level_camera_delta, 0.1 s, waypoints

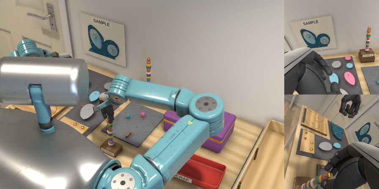R -123 852 971, 1 100 0, -41 0 91, 17, tips 15 31 124, 24 64 125, 6 63 126. L -268 805 1161, 49 87 -9, -19 0 -98, 10, tips 18 -29 106, 18 -65 108, 6 -44 74. Base. Camera 1026, 0 61 79, 100 0 0

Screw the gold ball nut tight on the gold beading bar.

R502500502500417500499t499500500i500500500m500500500 L500501500500500500501t500501500i500500501m500500500 B500500500
